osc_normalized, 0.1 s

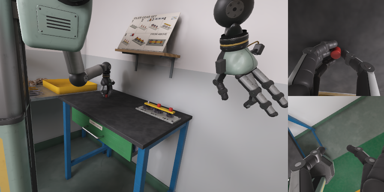R 477 -425 1066, 42 -3 -91, -9 -100 -1, 50, tips 0 -35 145, 23 102 129, 0 33 147, -23 103 129. L 394 545 811, 5 1 -100, -94 -33 -5, 22, tips 0 20 145, 23 -6 146, 0 -20 147, -23 -5 146. Base. Camera 36 -644 1153, 51 82 -25, 86 -49 11

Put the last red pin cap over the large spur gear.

[0.000, 0.000, 0.000, 0.000, 0.000, 0.000, 0.21, 0.000, 0.000, 0.000, 0.000, 0.000, 0.000, 0.000, 0.000, 0.000, 0.000, 0.000, 0.000, 0.000, 0.000, 0.000, 0.000, 0.000, 0.000, 0.93, 0.000, -0.007, 0.000, 0.000, 0.000, 0.000, 0.000, 0.000, 0.000, 0.000, 0.000, 0.000, 0.000, 0.000, 0.000]
